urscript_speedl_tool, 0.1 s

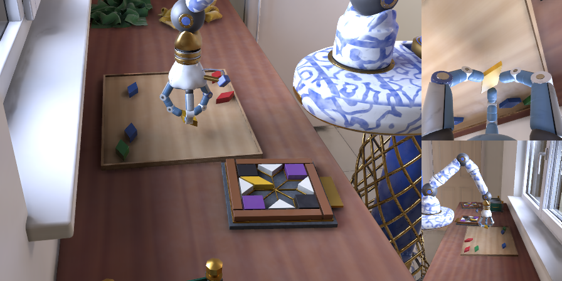R -41 609 1047, 0 100 -1, -78 -1 -62, 30, tips 0 -24 133, 19 12 132, -19 12 132. Base. Camera 667, 1 54 84, 100 -3 0

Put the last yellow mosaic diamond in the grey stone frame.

speedl(in_tool([0.229, -0.004, 0.008, -0.04, -0.06, -0.45]), a=5)
rq_move(229)
set_thumb([0.000, 0.000, 0.000])
set_index([0.000, 0.000, 0.000])
set_middle([0.000, 0.000, 0.000])
set_base([0.000, 0.000, 0.00])
